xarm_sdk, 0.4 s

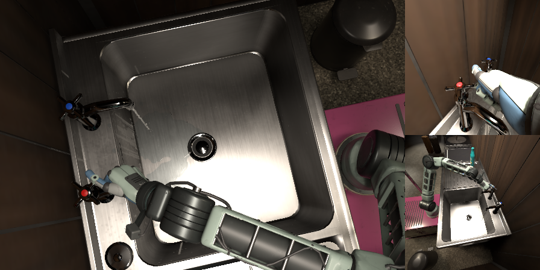R 955 -130 1069, 67 14 -73, 25 -97 4, 0, tips 45 84 65, 19 39 47, 4 37 44, -10 35 39, -25 36 39. Camera 763 -83 1959, -3 -13 -99, -98 21 0
arm.set_servo_cartesian([955.1, -129.6, 1068.8, 176.5, -43.2, 16.7])
arm.set_gripper_position(0)
arm.move_thumb(45.2, 83.9, 65.2)
arm.move_index(19.0, 39.2, 47.2)
arm.move_middle(4.1, 37.5, 44.2)
arm.move_ring(-10.2, 35.3, 38.9)
arm.move_little(-24.6, 36.1, 39.3)

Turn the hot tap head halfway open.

arm.set_servo_cartesian([893.7, -124.7, 1122.4, 178.7, -45.5, 5.7])
arm.move_thumb(50.9, 81.8, 66.3)
arm.move_index(19.0, 55.3, 81.1)
arm.move_middle(4.1, 53.6, 84.0)
arm.move_ring(-10.6, 50.5, 79.9)
arm.move_little(-25.4, 47.1, 70.4)
